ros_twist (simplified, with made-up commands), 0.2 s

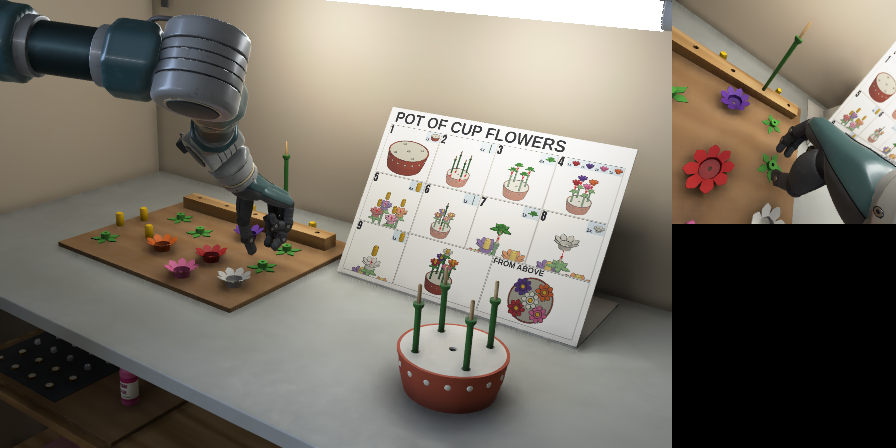R 458 -436 54, 0 0 -100, 87 -49 0, 26, tips 15 27 124, 24 67 125, 6 68 125, -10 40 66, -22 39 59. Base. Camera -699 -898 543, 90 26 -34, 29 -96 3

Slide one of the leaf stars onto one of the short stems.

twist: {linear: {x: 0.001, y: -0.002, z: -0.075}, angular: {x: 0.00, y: 0.00, z: 0.00}}
gripper: {position: 0.025}
thumb: {thumb_x: 0.000, thumb_y: 0.000, thumb_z: 0.000}
index: {index_x: 0.000, index_y: 0.000, index_z: 0.000}
middle: {middle_x: 0.000, middle_y: 0.000, middle_z: 0.000}
ring: {ring_x: 0.000, ring_y: 0.000, ring_z: 0.000}
little: {little_x: 0.000, little_y: 0.000, little_z: 0.000}
cmd_vel: {linear: {x: 0.000, y: 0.000}, angular: {z: 0.00}}
